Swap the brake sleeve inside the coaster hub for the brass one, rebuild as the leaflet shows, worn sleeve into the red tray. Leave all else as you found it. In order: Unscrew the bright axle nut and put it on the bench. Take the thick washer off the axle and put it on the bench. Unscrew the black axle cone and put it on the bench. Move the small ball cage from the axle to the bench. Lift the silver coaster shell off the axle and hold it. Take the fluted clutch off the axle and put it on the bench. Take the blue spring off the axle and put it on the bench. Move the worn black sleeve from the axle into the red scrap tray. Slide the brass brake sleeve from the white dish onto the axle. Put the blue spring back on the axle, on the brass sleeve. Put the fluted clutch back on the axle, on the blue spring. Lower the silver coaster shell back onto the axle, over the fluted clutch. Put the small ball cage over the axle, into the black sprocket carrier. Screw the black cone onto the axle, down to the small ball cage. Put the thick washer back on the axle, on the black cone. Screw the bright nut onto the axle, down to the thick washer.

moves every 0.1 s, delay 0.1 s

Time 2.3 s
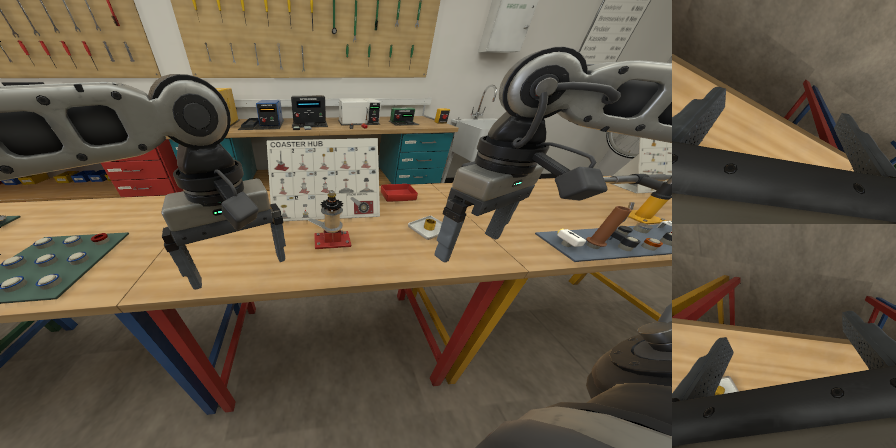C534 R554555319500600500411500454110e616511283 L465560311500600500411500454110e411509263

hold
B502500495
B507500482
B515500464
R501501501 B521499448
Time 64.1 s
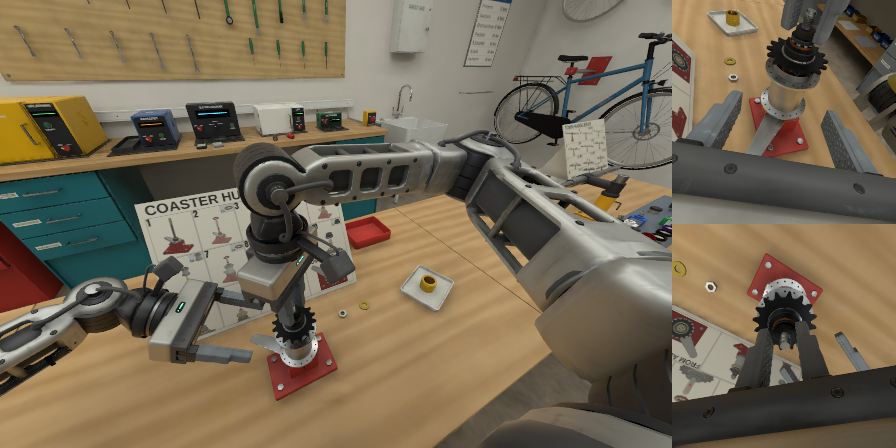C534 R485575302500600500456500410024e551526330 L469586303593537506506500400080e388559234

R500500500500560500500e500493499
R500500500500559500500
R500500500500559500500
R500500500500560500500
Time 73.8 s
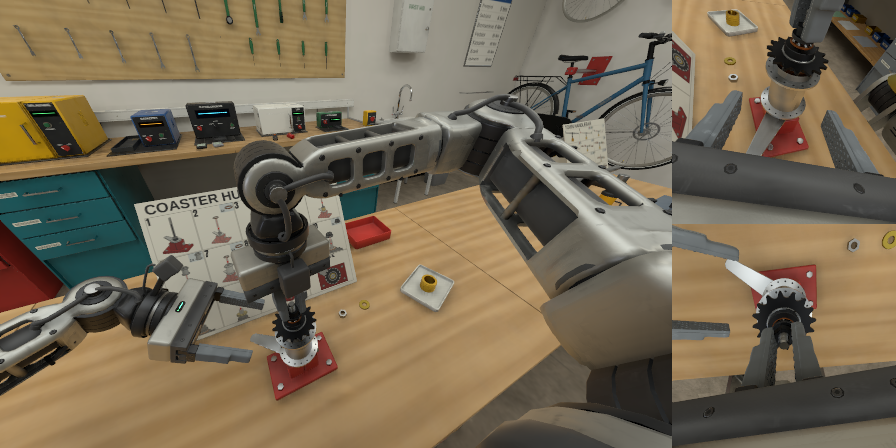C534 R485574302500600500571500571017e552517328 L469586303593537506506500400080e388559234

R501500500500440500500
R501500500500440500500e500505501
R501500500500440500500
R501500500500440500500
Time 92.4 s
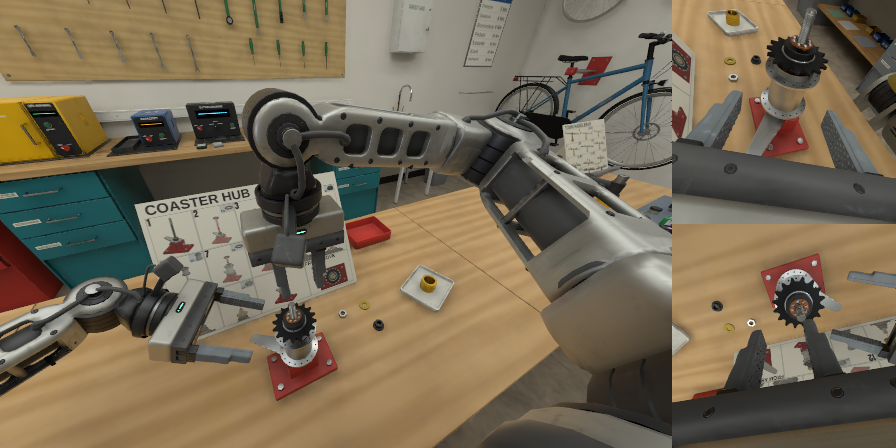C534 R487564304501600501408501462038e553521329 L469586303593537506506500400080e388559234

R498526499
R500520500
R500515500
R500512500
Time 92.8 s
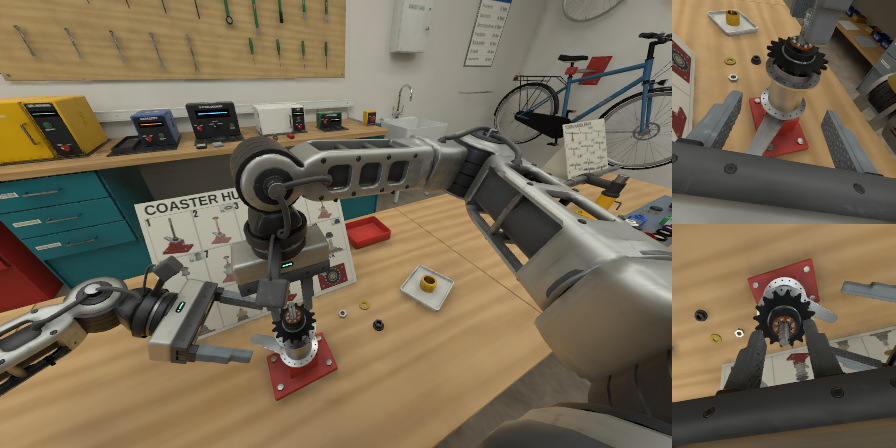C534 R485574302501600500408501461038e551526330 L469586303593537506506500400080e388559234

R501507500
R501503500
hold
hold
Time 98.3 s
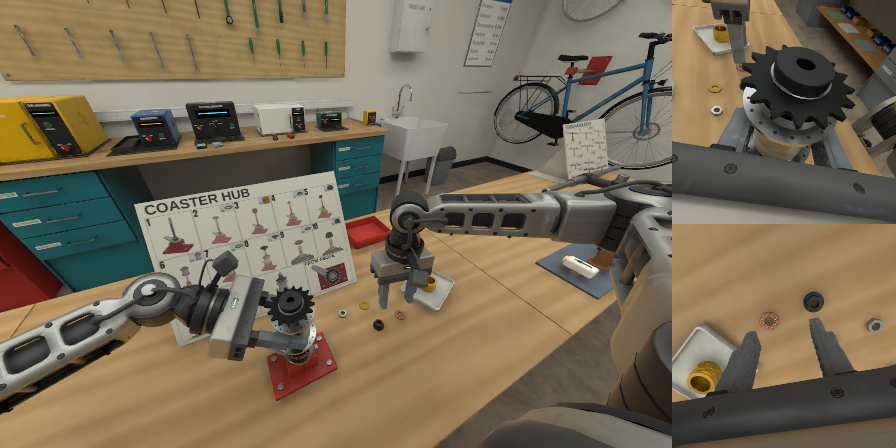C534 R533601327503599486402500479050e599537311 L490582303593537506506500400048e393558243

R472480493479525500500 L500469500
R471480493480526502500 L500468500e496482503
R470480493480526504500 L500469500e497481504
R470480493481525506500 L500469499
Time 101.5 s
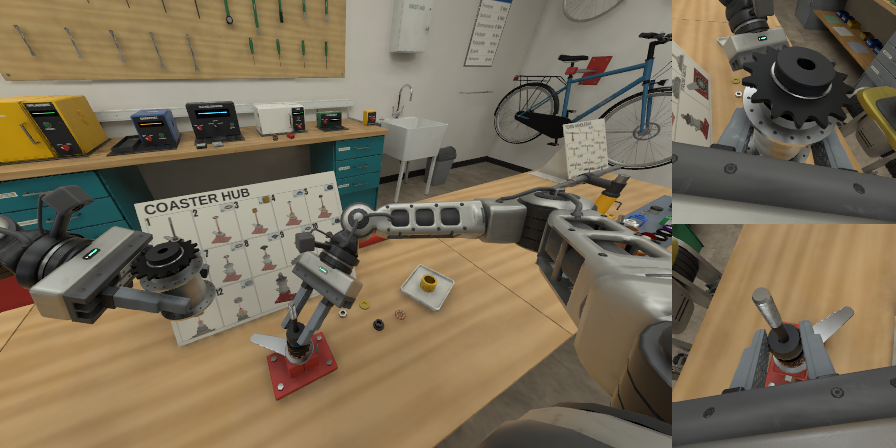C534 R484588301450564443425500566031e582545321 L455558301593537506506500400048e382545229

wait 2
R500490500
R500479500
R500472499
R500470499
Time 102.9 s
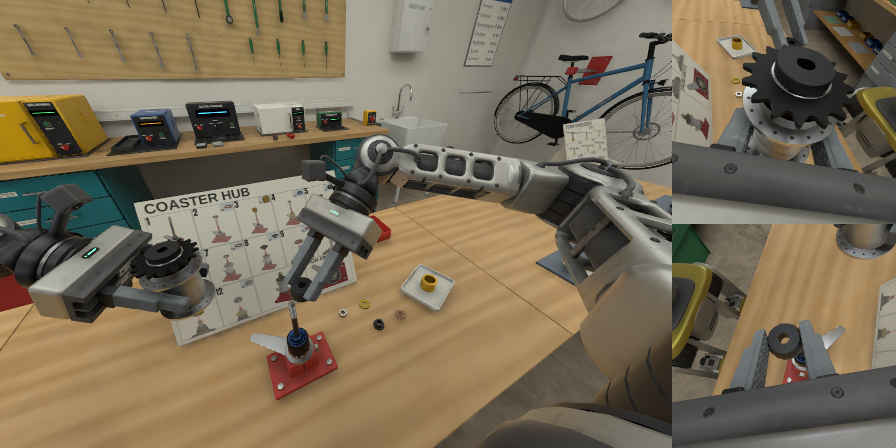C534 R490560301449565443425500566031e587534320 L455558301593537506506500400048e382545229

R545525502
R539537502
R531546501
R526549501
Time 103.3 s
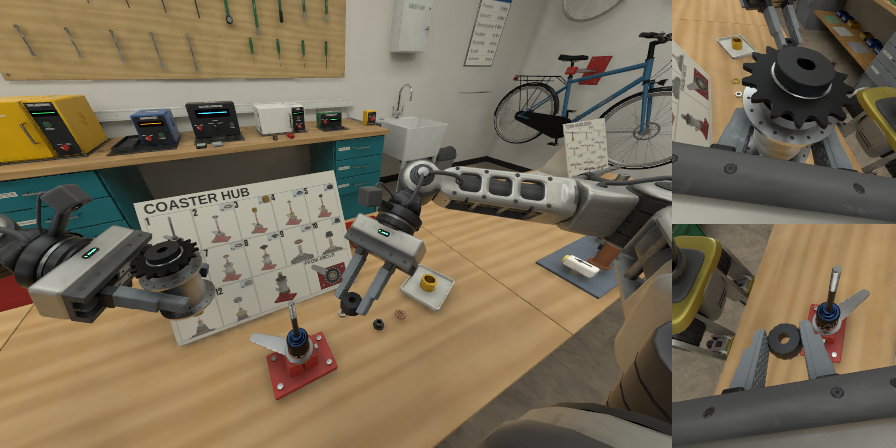C534 R508572302449564443425500566031e602536308 L455558301593537506506500400048e382545229

R524550501
R523551502e507501492
R520551501
R516550501
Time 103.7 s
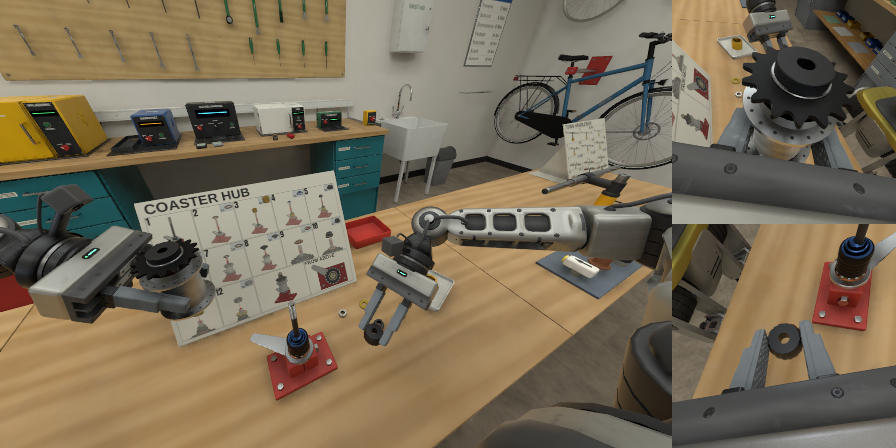C534 R518594303449564442425500566031e607538303 L455558301593537506506500400048e382545229

R510543500
R505533500
R502522500
R501515500
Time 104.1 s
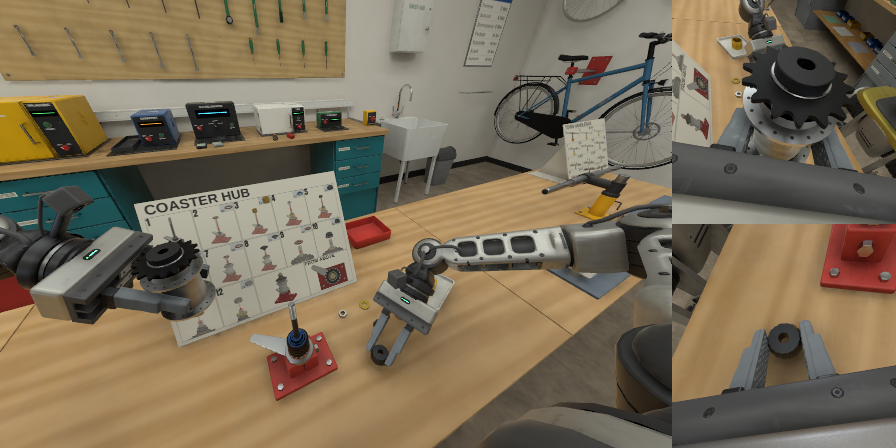C534 R522611303450564442425500566031e606541304 L455558301593537506506500400048e382545229

R500508500
R499502500500500500519
R500500500
hold
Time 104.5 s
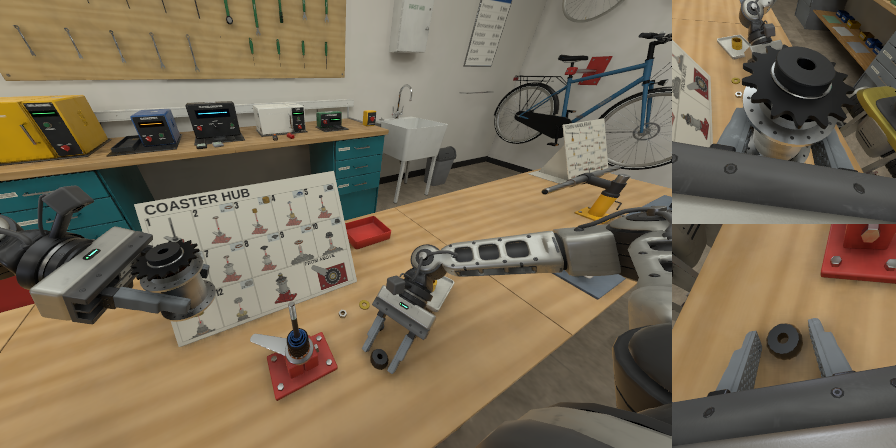C534 R522614303450564442425500566051e605543305 L455558301593537506506500400048e382545229

hold
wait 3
R500490501
R498479503500501500500
R490471514500505500500
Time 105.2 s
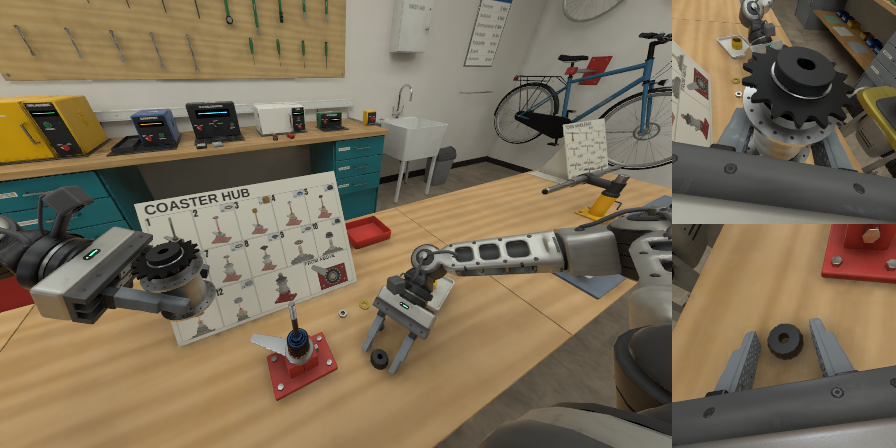C534 R521611303449564443425500566050e606542304 L455558301593537506506500400048e382545229

R483469524500509500500
R475468529500512500500
R469468525500514500496
R465468511500515500500
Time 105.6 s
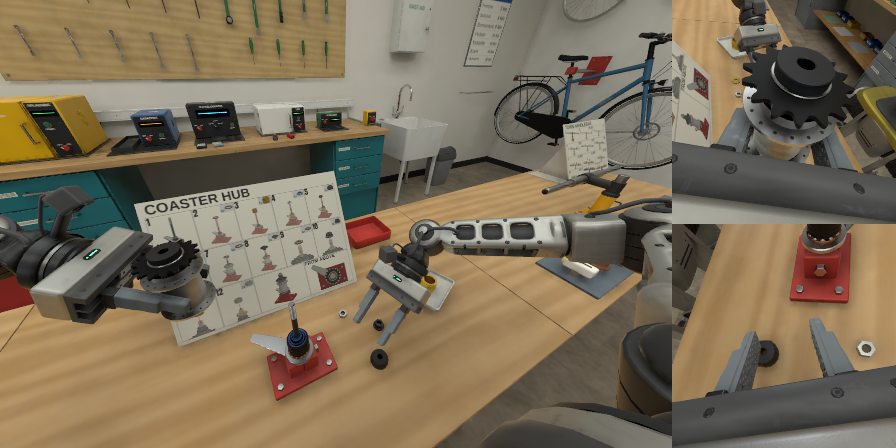C534 R515600311443565449433500574050e605540305 L455558301593537506506500400048e382545229

R464470495500515500500
R465476483500514500500
R466483478500512501500
R468492479500508501500
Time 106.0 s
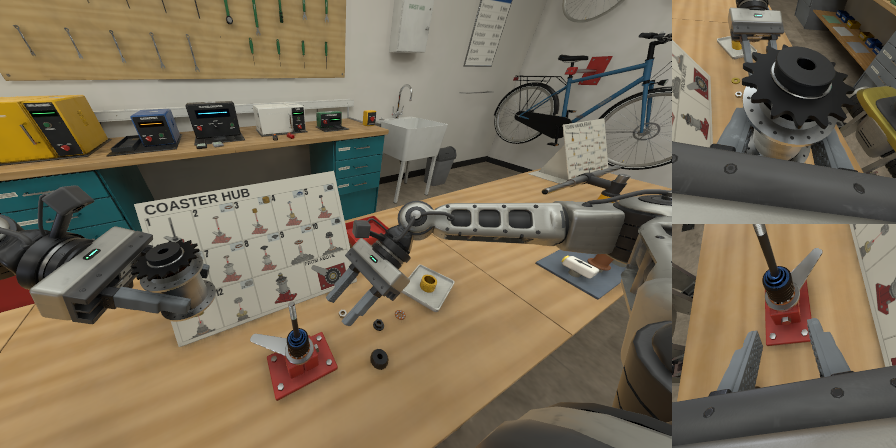C534 R498587310433565463452500588046e602539308 L455558301593537506506500400048e382545229

R471500482500503500488e482503516
R475506486e481501517
R480507490e484504513
R487507493e490505508
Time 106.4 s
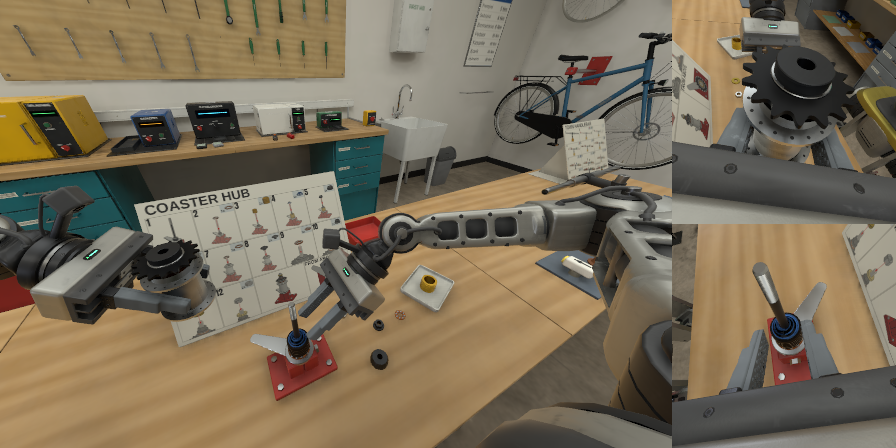C534 R486588303432565466456500590034e594541315 L455558301593537506506500400048e382545229

R493507496e494505504
R497507498e496504502
R498507499e499503501
Re500500501
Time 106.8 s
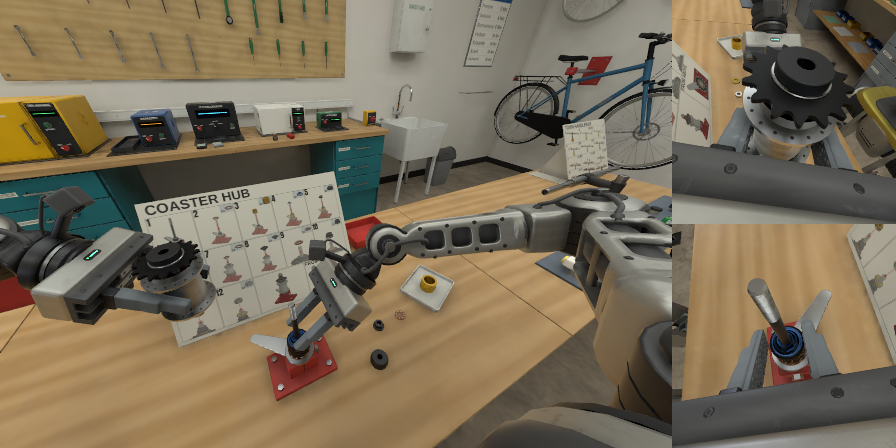C534 R484590301432565466456500590034e592542316 L455558301593537506506500400048e382545229

hold
R501501500500500500500
hold
R501501500500500500489
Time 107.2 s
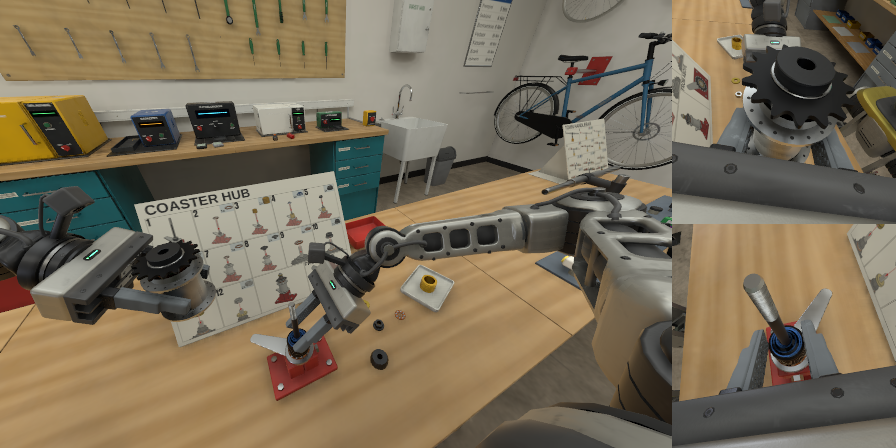C534 R483591301431565466456500590034e592542316 L455558301593537506506500400048e382545229

hold
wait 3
R500501500500500500491
hold
hold
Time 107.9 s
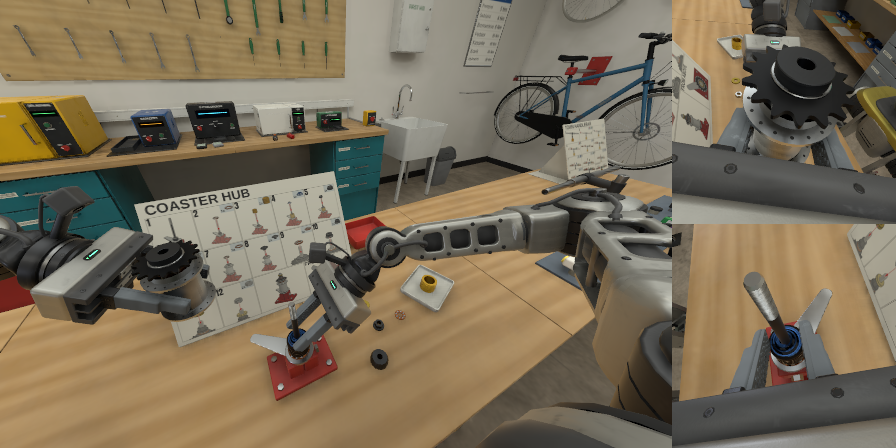C534 R483591301431564466456500590031e592542316 L455558301593537506506500400048e382545229

R500493500
R500484500
R500478499
R500478499
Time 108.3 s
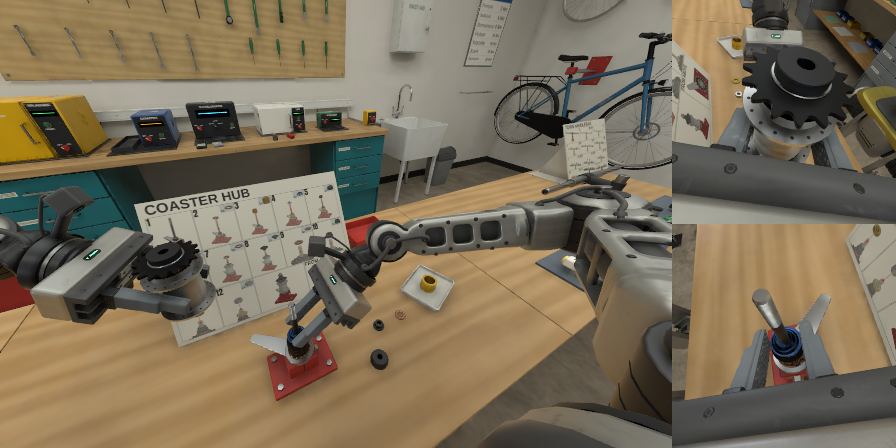C534 R483587301431564466456500590030e592541316 L455558301593537506506500400048e382545229

R500478500
R500477500
R500477500
R500477499
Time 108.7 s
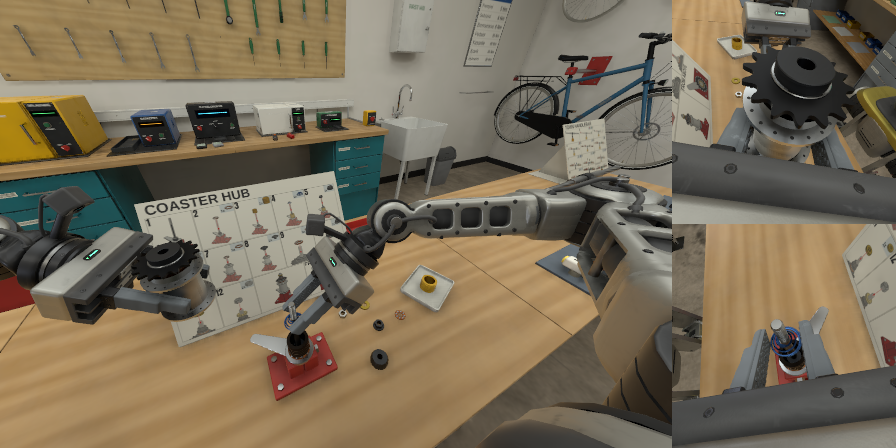C534 R483576301431564467456500590030e593537316 L455558301593537506506500400048e382545229

R500478499
R500478499
R500478500
R501478501
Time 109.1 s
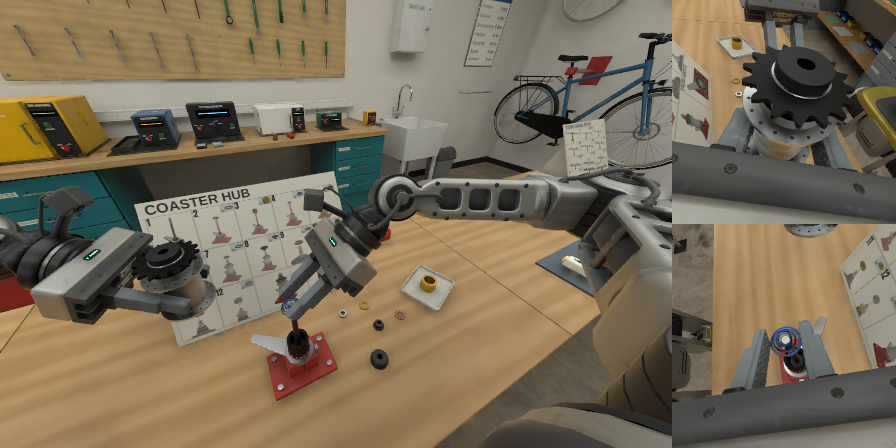C534 R483567301431564467456500590030e593535316 L455558301593537506506500400048e382545229

R509481504
R519486509
R531497515
R539511519
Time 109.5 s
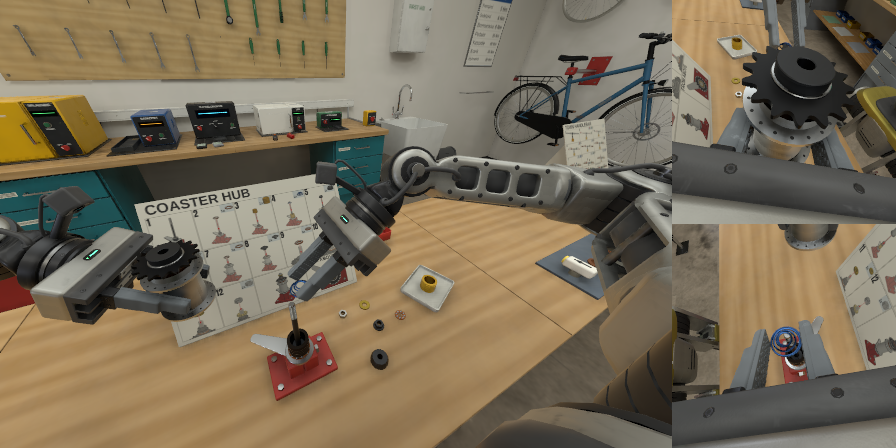C534 R489561304431564467456500590030e596533314 L455558301593537506506500400048e382545229

R537526518
R530538514
R521547510
R516551508
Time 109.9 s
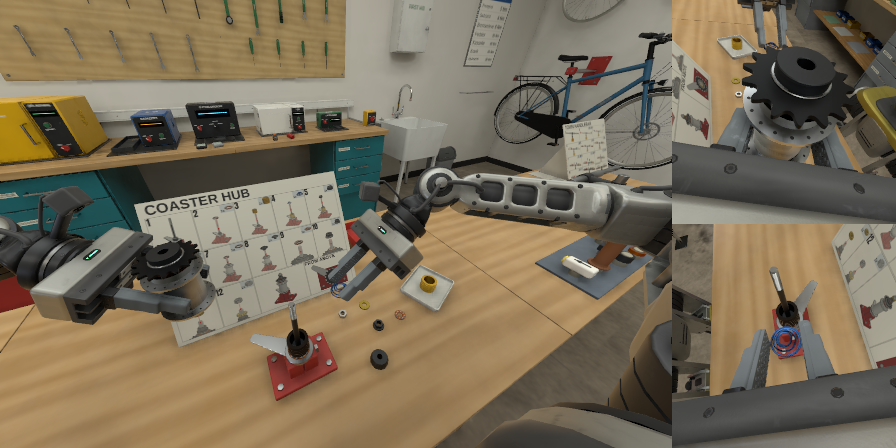C534 R503573311431564466456500590030e607534303 L455558301593537506506500400048e382545229

R513552507
R512552506
R510552505e495506506
R509550503e493508507
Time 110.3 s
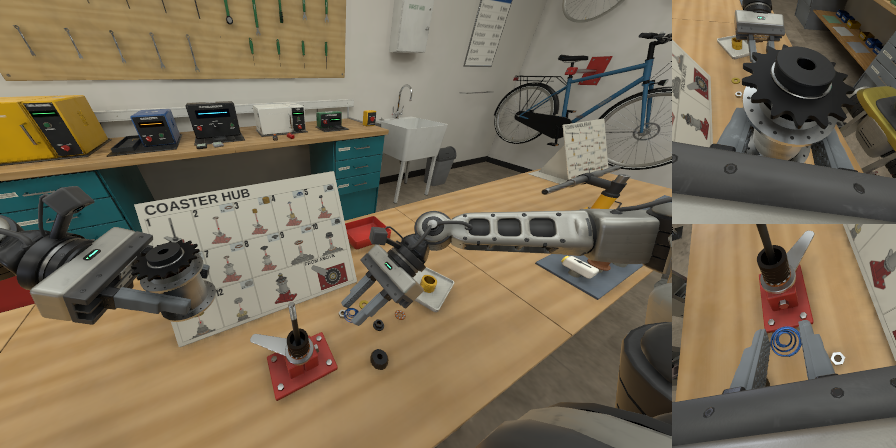C534 R508595314431564466456500590030e608538302 L455558301593537506506500400048e382545229

R505541502
R503532500
R500521501
R500514500
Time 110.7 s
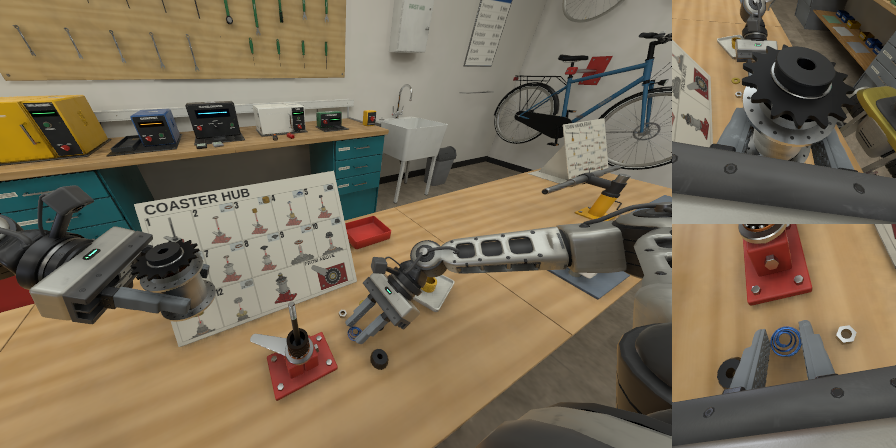C534 R510612315431564466456500590030e605542305 L455558301593537506506500400048e382545229

R500507500
R501502500500500500516
hold
hold
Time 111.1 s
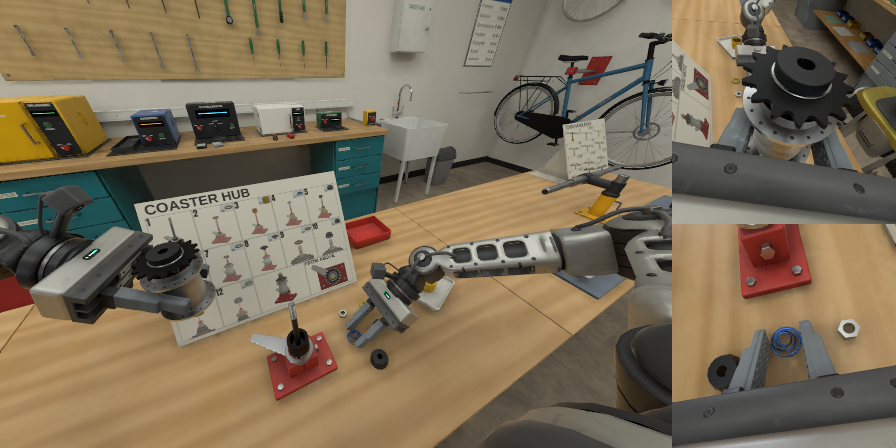C534 R510614315431564466456500590047e604543305 L455558301593537506506500400048e382545229

hold
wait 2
R499491499
R497480499500499500511
R489469496500495500500
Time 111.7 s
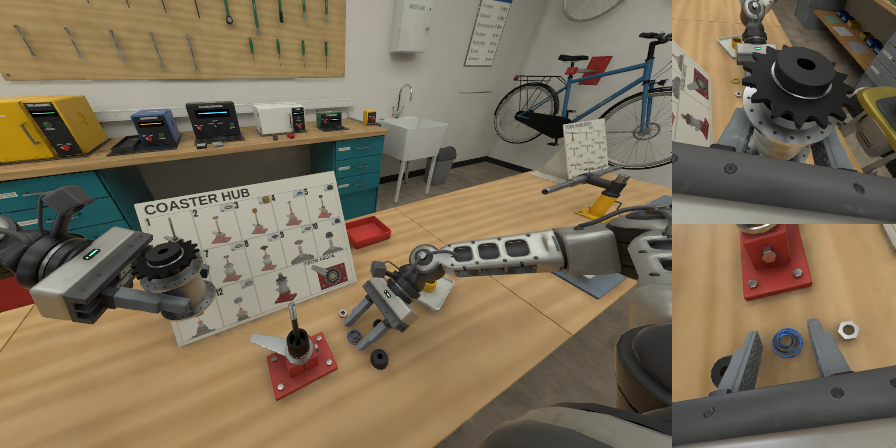C534 R510610314431564466456500590054e605542305 L455558301593537506506500400048e382545229

R480464493500491500500
R471464490500488500500
R468467488500486500500
R468475486500487500500
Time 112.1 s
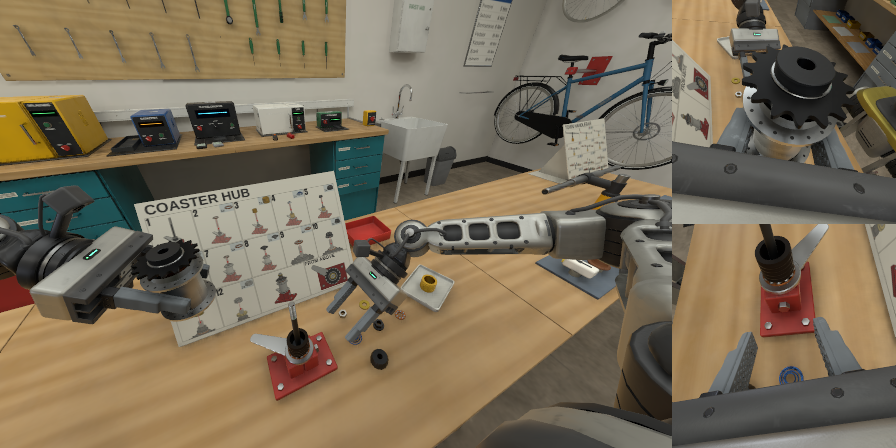C534 R499596311438564455442500581057e599541311 L455558301593537506506500400048e382545229

R470484485500490500500
R472493482
R474500482500498500500e480502513
R479505484e484502510
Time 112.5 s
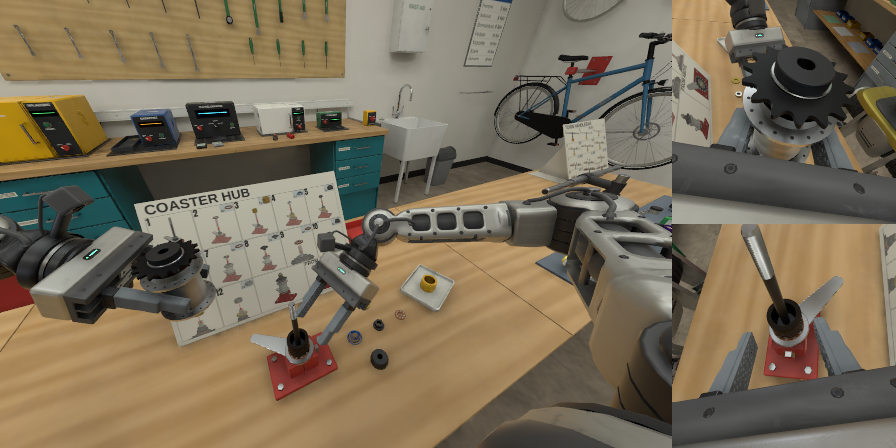C534 R488591304443565450434500576057e590543317 L455558301593537506506500400048e382545229

R485507488e487503507
R491509493
R495509496
R498506498
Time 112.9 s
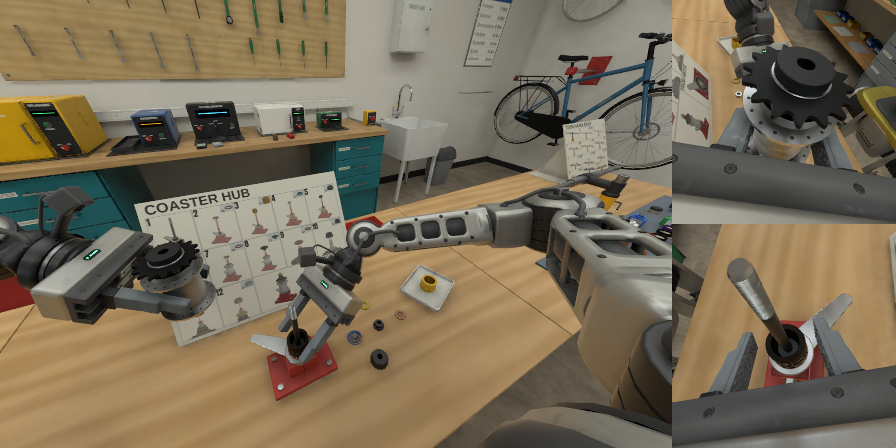C534 R482595300443565449434501575057e584544320 L455558301593537506506500400048e382545229

hold
hold
R501500500500500500468
hold
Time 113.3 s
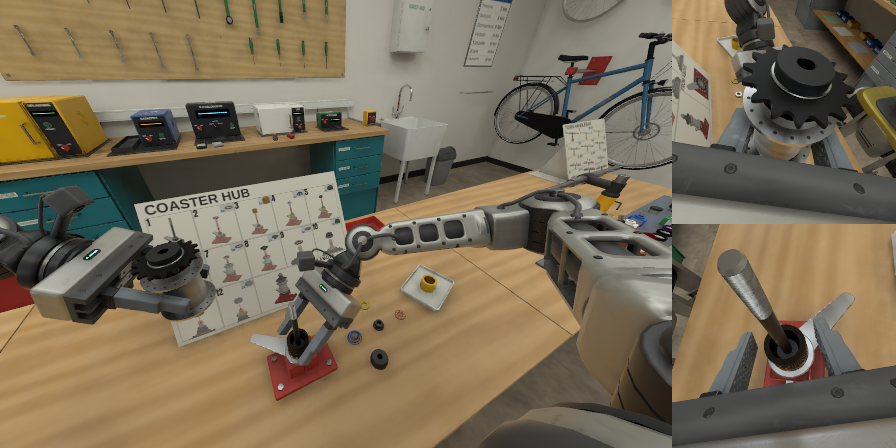C534 R482596300443565449434500575053e584545320 L455558301593537506506500400048e382545229

hold
hold
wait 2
R500490500
R500480500
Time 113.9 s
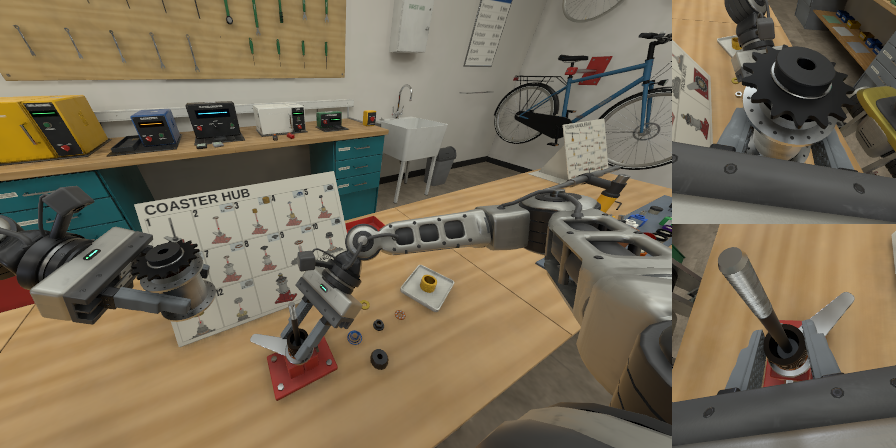C534 R482596300443565449434501575036e584545320 L455558301593537506506500400048e382545229

R500472500
R500470499
R500469499
R500469500
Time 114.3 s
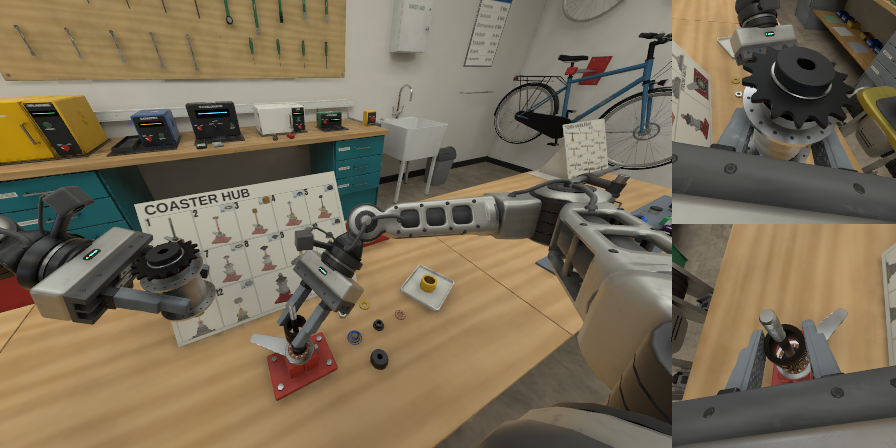C534 R482583300443565450434501575036e585540320 L455558301593537506506500400048e382545229

R500470500
R500470500
R500470499e500487501
R500470499e500486501
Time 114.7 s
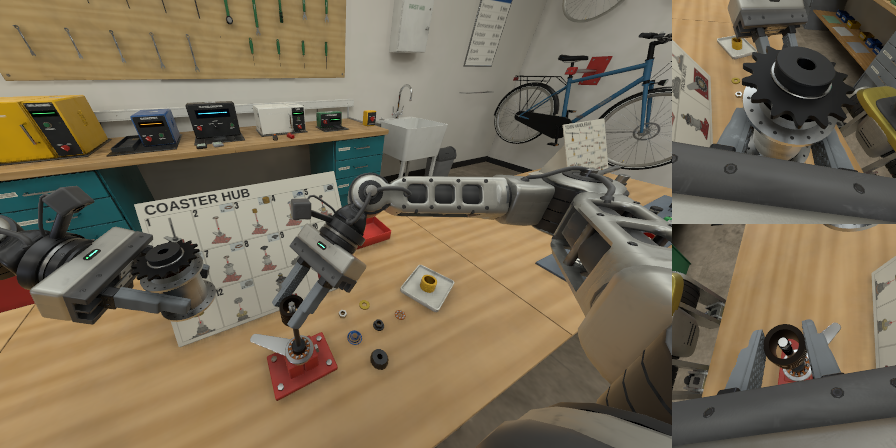C534 R482569300443565450434500575036e586535321 L455558301593537506506500400048e382545229

R500470499
R502473503500502501500
R514483518500511501500
R527493534500521500500
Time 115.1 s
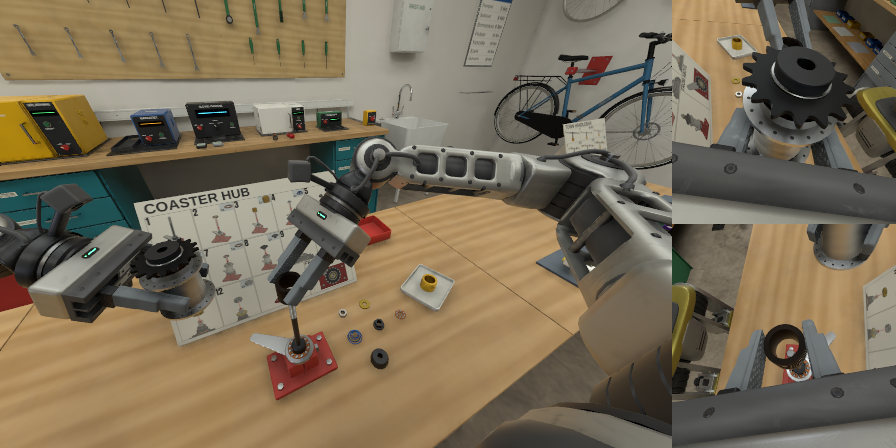C534 R484559303439565454439500579036e589531319 L455558301593537506506500400048e382545229

R534499544500526500500
R534502546500528500500
R533506547500528500500
R532508549500528500500
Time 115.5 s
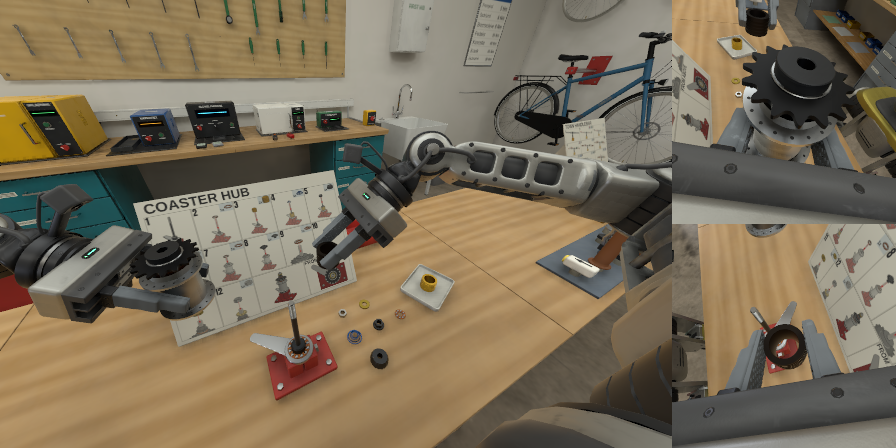C534 R497559320427564477470500595036e602531308 L455558300593537506506500400048e382545229

R531510550500528500500
R530511551500528500500
R528513552500529500500
R526515553501530500500
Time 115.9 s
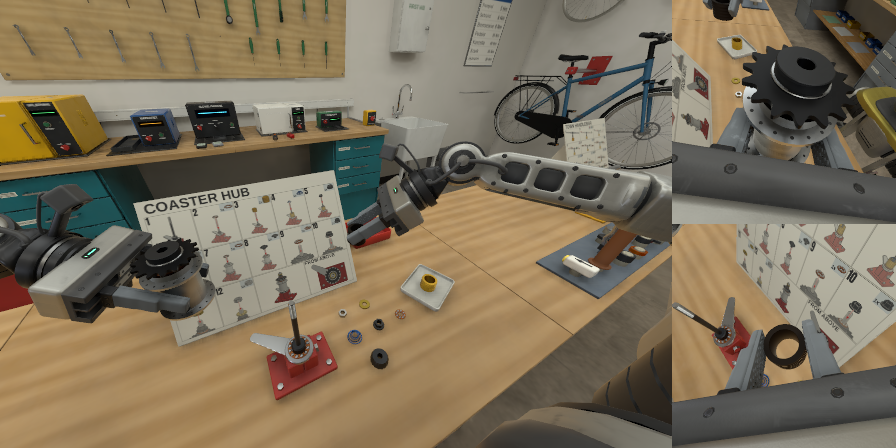C534 R511565344424564512516501599036e612532297 L455558301593537506506500400048e382545229

R523517553501530499500
R521519553500530500500
R519521553500530500500
R517523553500530500500e489501517
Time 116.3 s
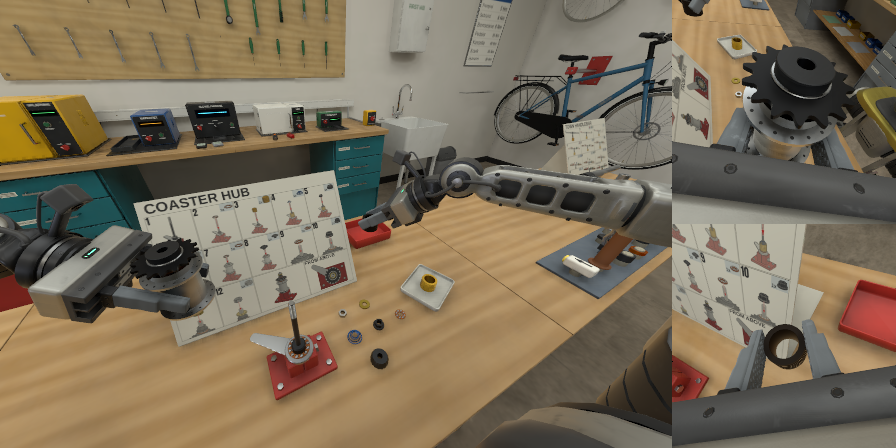C534 R520573367437565543557500582036e611533298 L455558301593537506506500400048e382545229

R514524553500529500500e484502522
R513524552501529500500e479504525
R512526551501532499500
R511525550501533500500
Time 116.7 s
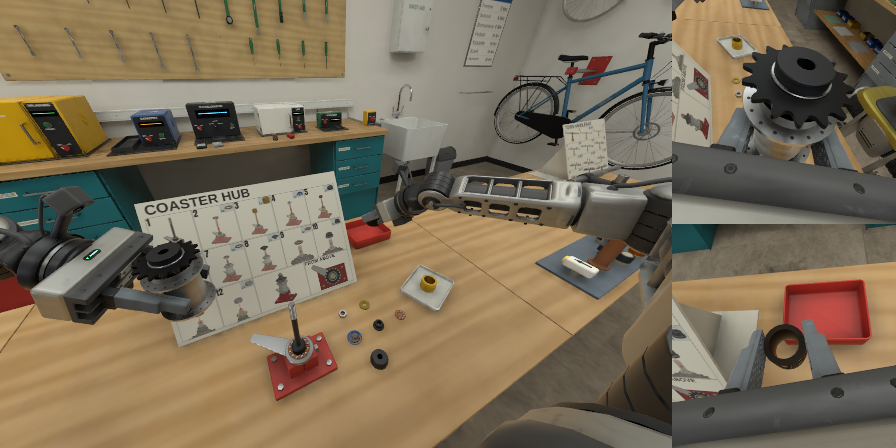C534 R526583386457565563583500556036e606534305 L455558301593537506506500400048e382545229

R505526548501523500500
R499527544
R495523534500502500500
R494516522
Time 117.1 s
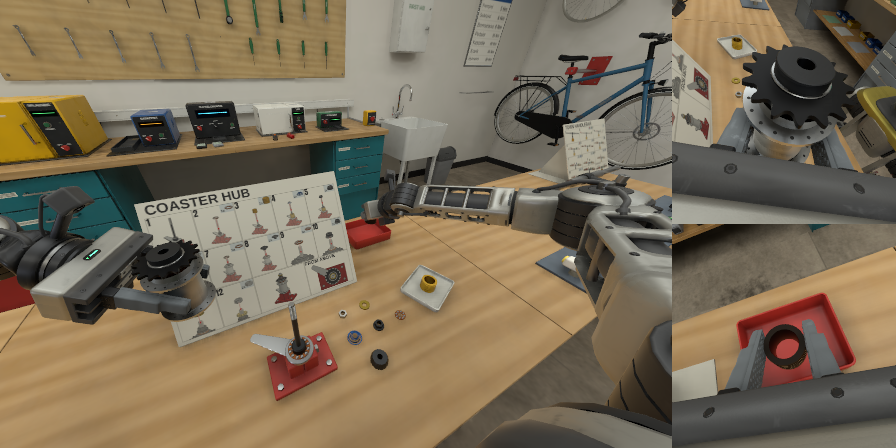C534 R527594406476564572595500532036e592540316 L455558300593537506506500400048e382545229

R495508511
hold
hold
R499499499
hold
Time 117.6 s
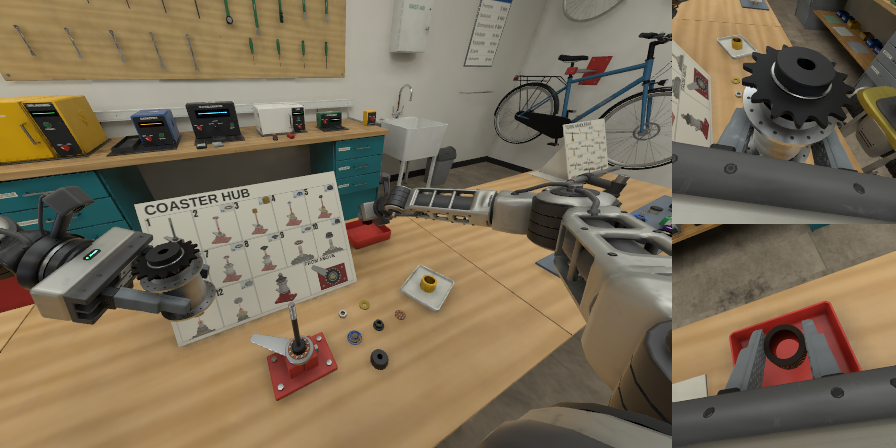C534 R526598410476564572595500532036e587542319 L455558301593537506506500400048e382545229

hold
hold
R499499499
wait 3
R499510500
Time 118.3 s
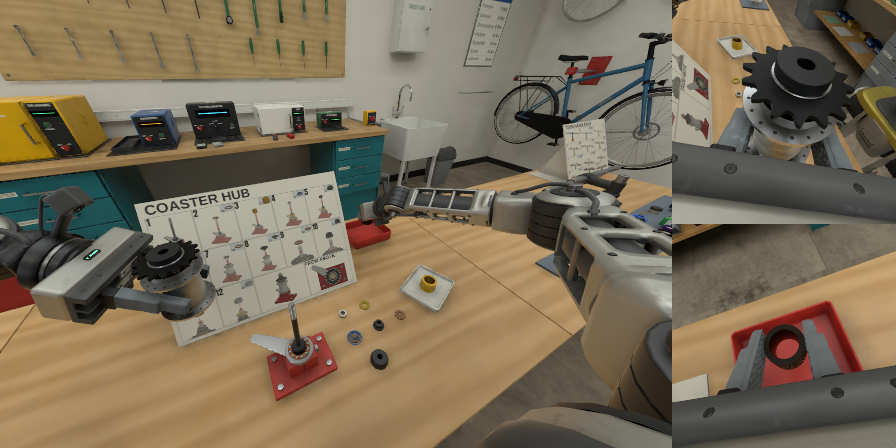C534 R525597410476564572595500532036e587542319 L455558301593537506506500400048e382545229

R498520501
R499526500
R500524500
R501520500e494506502
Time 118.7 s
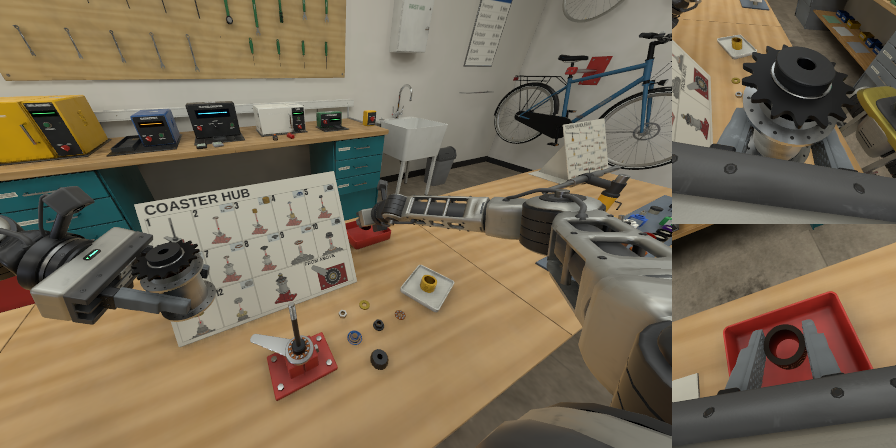C534 R525604410475565572595500532036e585545320 L455558300593537506506500400048e382545229

R500514500
R500507499
R500502499500500500516
hold
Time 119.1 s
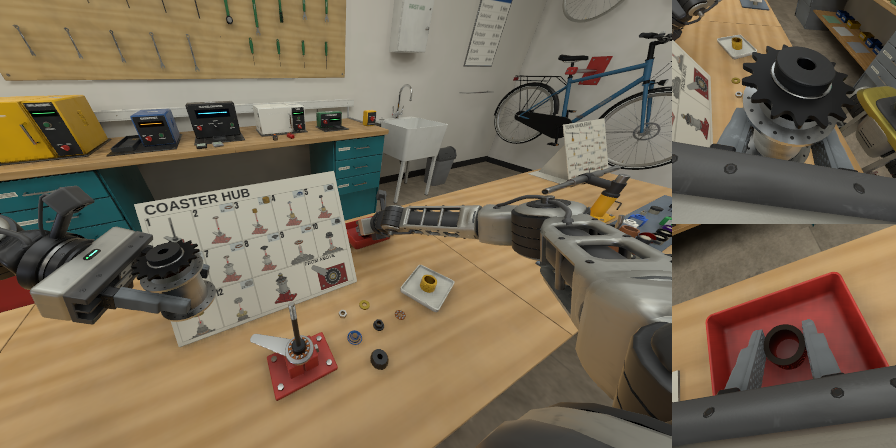C534 R525611410475564572595500532036e583548320 L455558300593537506506500400048e382545229

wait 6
R501500500
hold
hold
hold
R501490500
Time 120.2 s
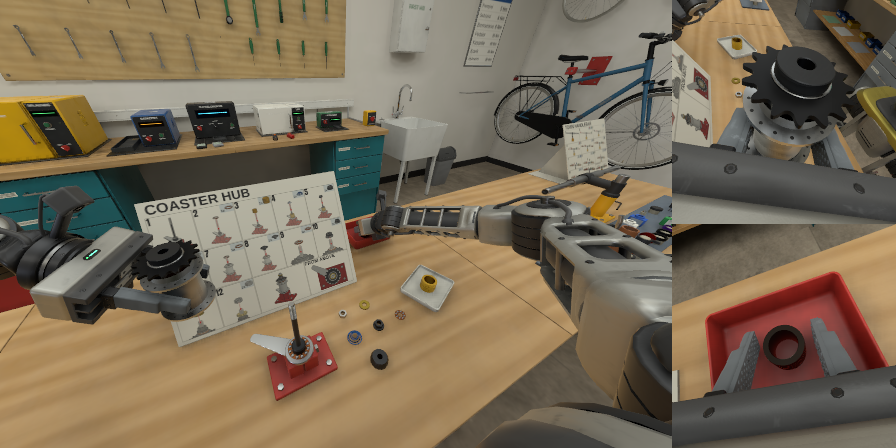C534 R525611410475564572595500532052e583548320 L455558301593537506506500400048e382545229

R501478500
R500467499
R501464496500499500505
R506467489500494500500
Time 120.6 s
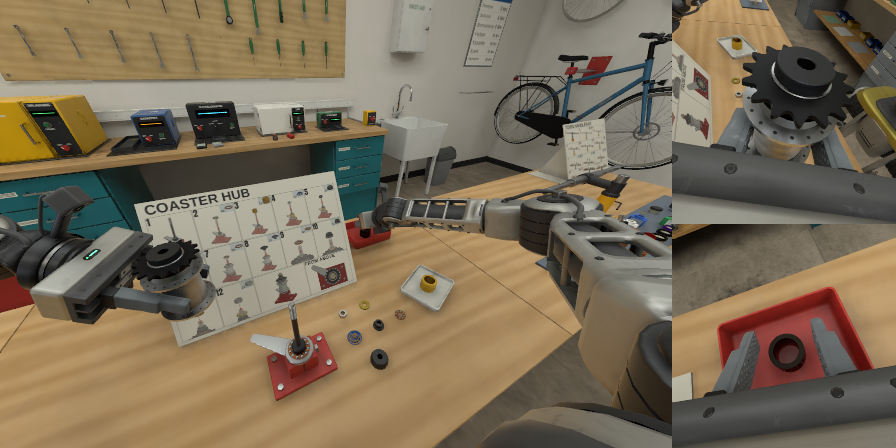C534 R525601410475564573595500532053e587543319 L455558301593537506506500400048e382545229

R511476482500488500500
R514487475500483500500
R515496471500479500500e528486480
R517500470500478500500
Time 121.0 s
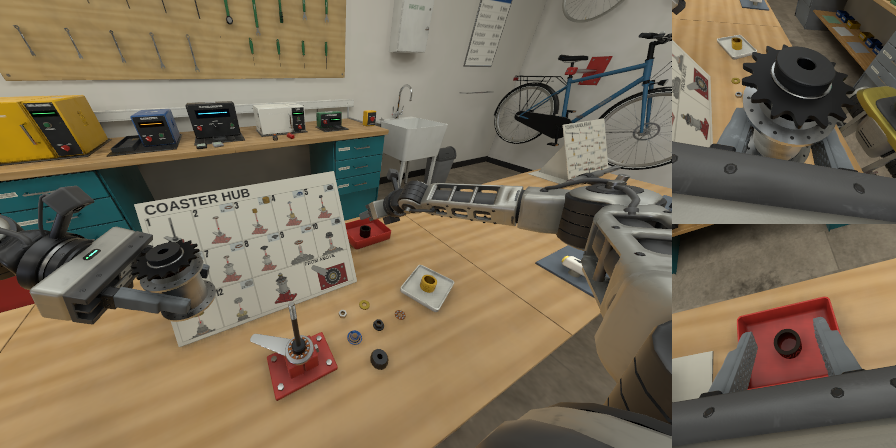C534 R529593403465564568589500546057e595538314 L455558301593537506506500400048e382545229

R517500470500479500500
R517501470500480500500
R517501469500480500500
R519501467500478500500
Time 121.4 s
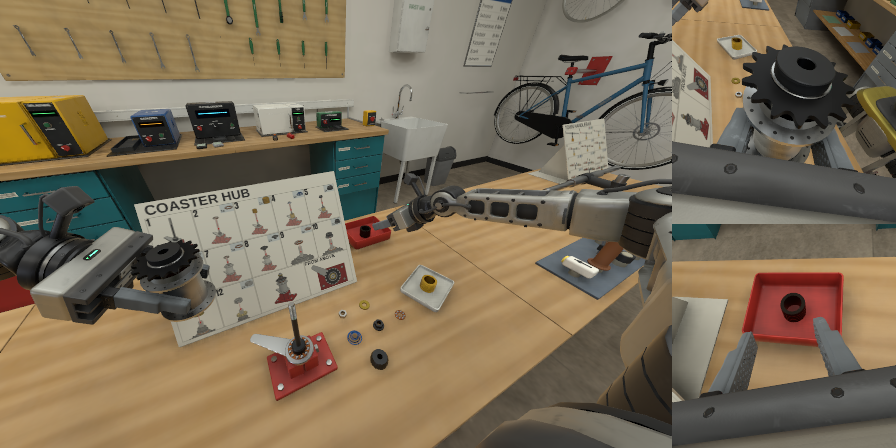C534 R536593390446565554571500570057e606535304 L455558301593537506506500400048e382545229

R520500464500476500500
R522500460500474500500
R526500455500471500500
R528500452500469500500
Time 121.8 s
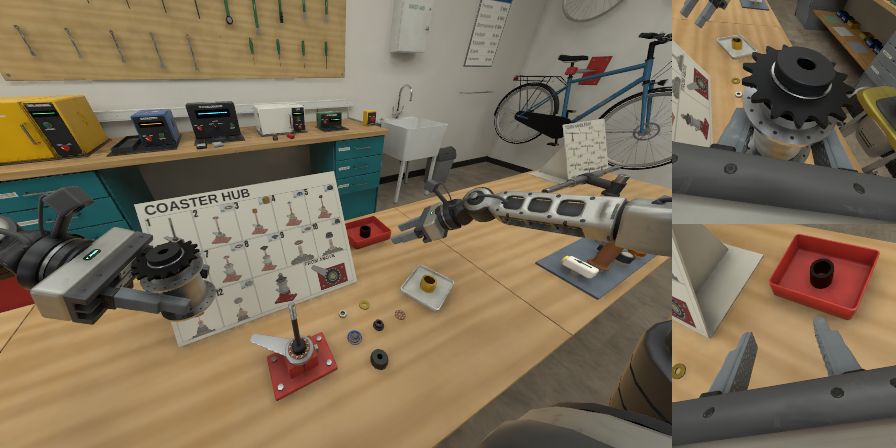C534 R545593375432565534544499590057e613534295 L455558301593537506506500400048e382545229

R528500453499468501500
R526505457499471500500
R522512465500476500500
R516518475499484500500
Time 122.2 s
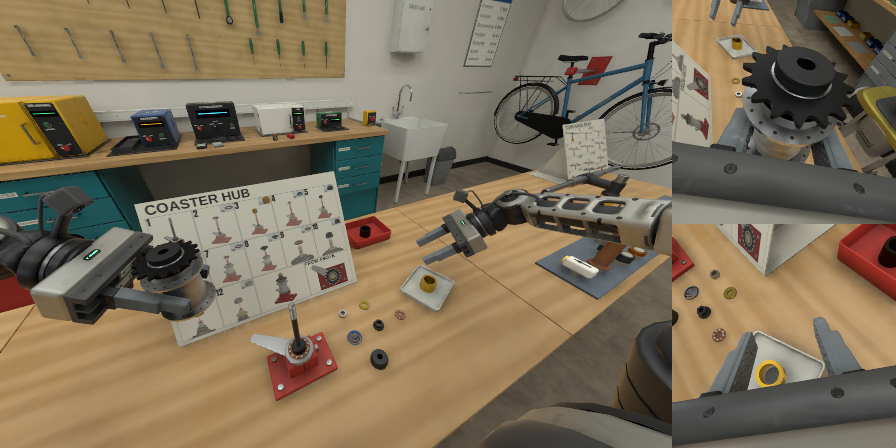C534 R558594354423564499498499600057e616532290 L455558301593537506506500400048e382545229

R509522486499492500500
R504520494
hold
R500503500500500499500
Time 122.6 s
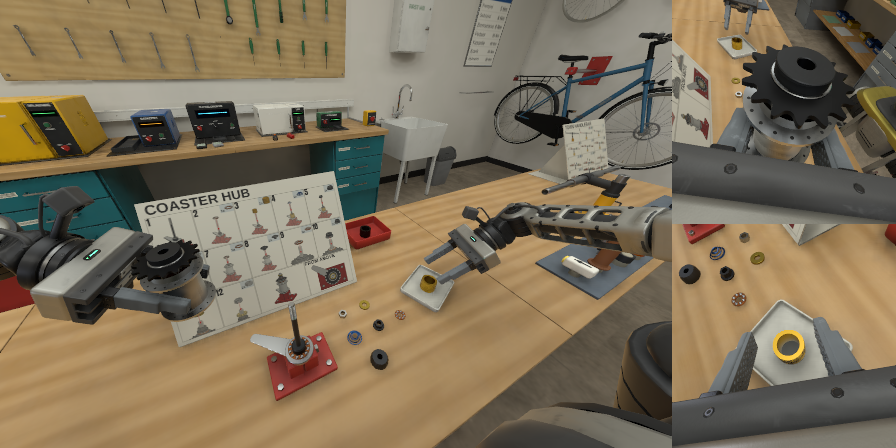C534 R561601349424564490487500599057e615533291 L455558301593537506506500400048e382545229

hold
R500500500
R499504499
R496512499
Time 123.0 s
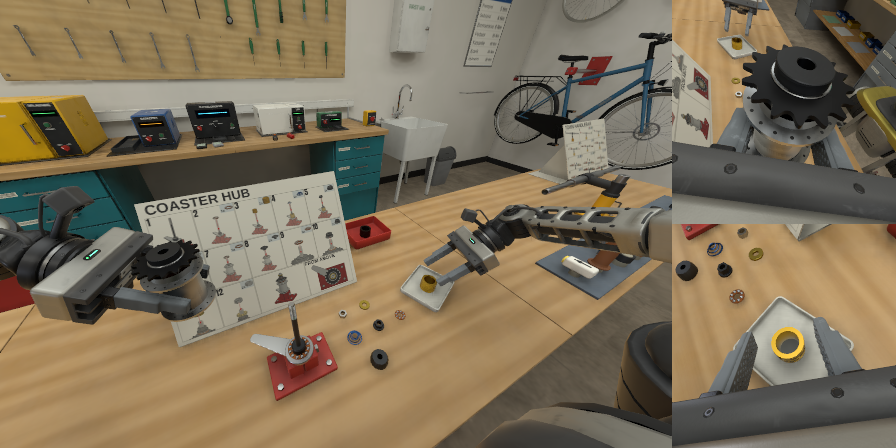C534 R561602349424564490487500599057e615533292 L455558301593537506506500400048e382545229

R494518499
R494519499
R495517499
R496513499
